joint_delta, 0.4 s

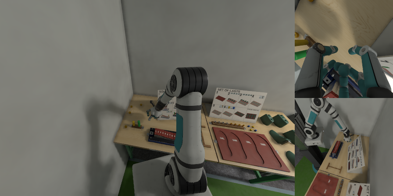R joints 9 29 121 37 29 85, 535 2 872, 15 27 -95, -57 -76 -31, 35, tips 0 -39 147, 31 -10 147, -9 -12 117, 13 -18 91, -30 -10 146. Torso joints 683. Base. Camera 22 168 1634, 70 -16 -69, -23 -97 0

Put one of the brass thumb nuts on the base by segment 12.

R421578387645534394501t500500500i500500500m498498496r499501502l500500500
